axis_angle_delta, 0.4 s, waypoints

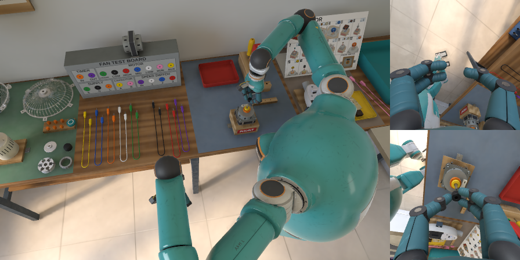R 319 -169 204, 0 -6 -100, 91 -41 2, 10, tips 0 -14 144, 12 14 146, -12 13 146. L 318 350 203, -1 -1 -100, 97 -26 -1, 28, tips 0 23 129, 12 -22 130, -12 -22 130. Base. Camera 103 521 1068, 31 -42 -85, -81 -59 -1

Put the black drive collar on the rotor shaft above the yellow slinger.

right position: 0.2 0.1 -1.8; rotation: -0.65 -0.76 0.00 2.2; gripper: 0.7; thumb: 0.0 0.1 0.0; index: 0.0 -0.2 -0.1; middle: 0.0 -0.1 0.0
left position: 0.0 0.0 0.0; gripper: 2.8; thumb: 0.0 0.0 0.0; index: 0.0 0.0 0.0; middle: 0.0 0.0 0.1
base: 0.0 0.0 0.0
